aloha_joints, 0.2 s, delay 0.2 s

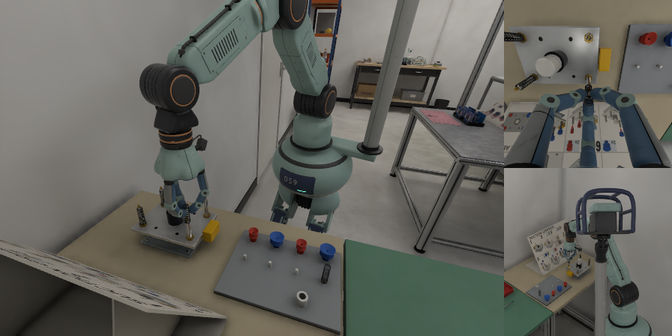R joints 6 33 80 1 59 -81, 563 -56 139, 1 0 -100, 26 96 0, 8, tips 0 -11 146, 11 6 146, -10 7 145. Torso joints 278. Base. Camera 839 289 469, -74 -47 -48, -55 84 2
[0.099, 0.569, 1.404, 0.019, 1.022, -1.412, 0.06, 0.000, -0.011, 0.146, 0.011, 0.006, 0.146, -0.010, 0.007, 0.145, 0.278, 0.000, 0.000, 0.000]

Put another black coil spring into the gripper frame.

[0.098, 0.613, 1.435, 0.020, 0.946, -1.413, 0.00, 0.000, -0.001, 0.141, -0.001, -0.002, 0.138, 0.000, 0.000, 0.140, 0.278, 0.000, 0.000, 0.000]
